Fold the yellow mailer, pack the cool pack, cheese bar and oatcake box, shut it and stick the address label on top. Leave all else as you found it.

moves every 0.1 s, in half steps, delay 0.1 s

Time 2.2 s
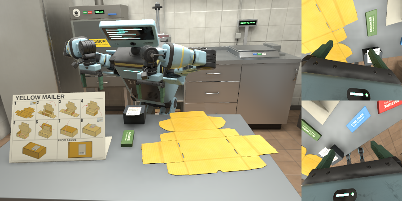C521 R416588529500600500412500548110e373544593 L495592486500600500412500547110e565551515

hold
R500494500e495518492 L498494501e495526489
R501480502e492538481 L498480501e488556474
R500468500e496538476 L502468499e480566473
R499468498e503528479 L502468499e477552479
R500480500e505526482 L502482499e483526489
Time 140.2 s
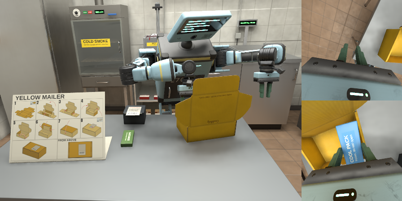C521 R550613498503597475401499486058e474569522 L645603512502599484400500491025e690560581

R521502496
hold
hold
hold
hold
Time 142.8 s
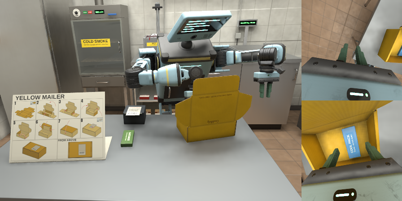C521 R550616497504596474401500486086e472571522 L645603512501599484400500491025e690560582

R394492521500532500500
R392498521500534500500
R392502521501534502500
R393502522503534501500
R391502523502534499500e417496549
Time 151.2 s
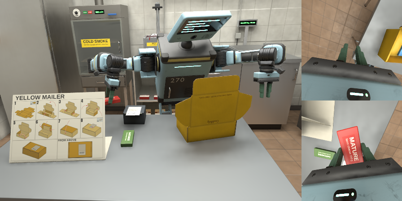C521 R443604521476596488454500589055e408570584 L645603512502599484400500491025e690560581

R608492482502470499500e526492419 Le498500501
R607494481499470498500
R607496481499470498500
R608500482500470500500
R608504482500470500500
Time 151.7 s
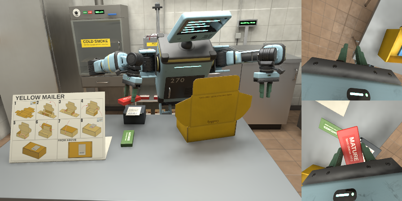C521 R471603516481597482431500572055e418568561 L645603512502599484400500491025e690560581

R608508482500470500500e558496417
R606512483502470499500e563478425
R606512483500470500500e567476430
R607510481499470498500
R608512482499470498500
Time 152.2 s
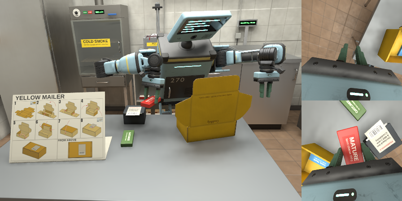C521 R500606512486597478414499550055e436565540 L645603512502599484400500491025e690560582

R606510483499470498500
R606512483500470500500
R605512482500470500500
R607510481499470498500e585496461
R608510482499470498500
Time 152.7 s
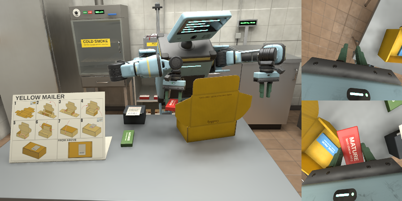C521 R529609507493597475403499525055e459565526 L645603512502599484400500491025e690559582

R606510483500470500500
R606512483500470500500
R607510481499470498500
R605512482499470498500
R605512482499470498500
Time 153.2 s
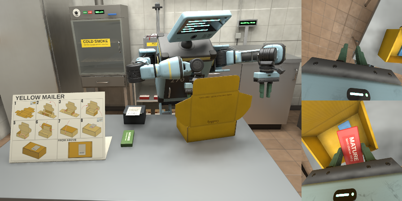C521 R558612503500597474400499497055e483566521 L645603512502599484400500491025e690559582

R599510483499472498500
R562504488499482498500
R521500496
hold
hold
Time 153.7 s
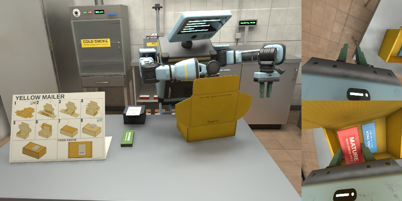C521 R575614500505597475402500480055e495567521 L645603512501599484400500491025e690559582

hold
hold
R499530498
R498562497
R497576499
